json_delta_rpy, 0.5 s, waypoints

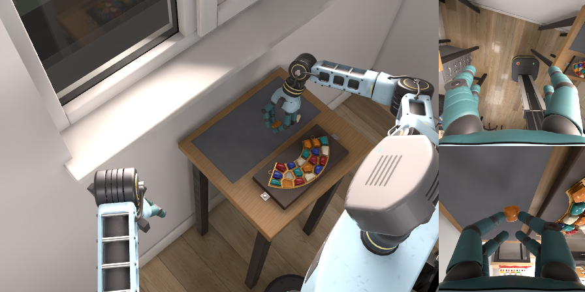R 441 -366 65, 5 40 -92, -99 12 0, 18, tips 18 -17 131, 19 17 132, -19 14 130, -19 -13 130. L 457 219 390, 0 0 -100, 0 -100 0, 112, tips 19 66 131, 19 -66 131, -19 -66 131, -19 66 131. Base. Camera 131 406 1366, 27 -41 -87, -81 -58 2

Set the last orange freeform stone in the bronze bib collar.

{"right": {"position": {"x": -61.8, "y": 51.7, "z": 0.3}, "rotation": {"roll": 0.4, "pitch": 0.4, "yaw": 48.8}, "grip": 0.03, "thumb": {"thumb_x": 0.1, "thumb_y": 2.5, "thumb_z": -0.9}, "index": {"index_x": 0.0, "index_y": -5.7, "index_z": -1.6}, "middle": {"middle_x": 0.0, "middle_y": 0.8, "middle_z": 0.4}, "ring": {"ring_x": 0.0, "ring_y": 0.3, "ring_z": -0.1}}, "left": {"position": {"x": 0.5, "y": 0.6, "z": -0.3}, "rotation": {"roll": -0.1, "pitch": -0.1, "yaw": 0.0}}, "base": {"forward": -0.1, "left": 0.1, "turn_left": 0.0}}
